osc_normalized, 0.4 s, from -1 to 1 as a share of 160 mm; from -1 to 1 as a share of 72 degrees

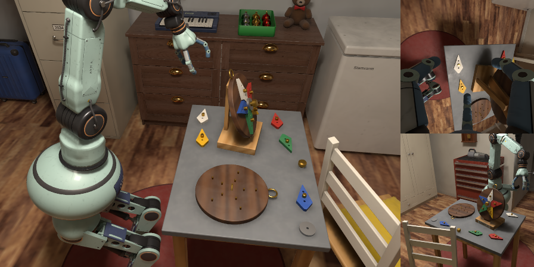R 353 309 243, 38 7 -92, 71 -66 24, 104, tips 0 -63 147, 51 29 147, -51 29 147. Base. Camera 281 -844 828, 6 77 -64, 100 -8 0

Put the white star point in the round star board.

[0.058, -0.215, -0.655, 0.061, 0.056, -0.006, -0.03, 0.000, 0.068, 0.001, -0.074, -0.044, -0.034, 0.074, -0.044, -0.034, 0.000, 0.000, 0.000]
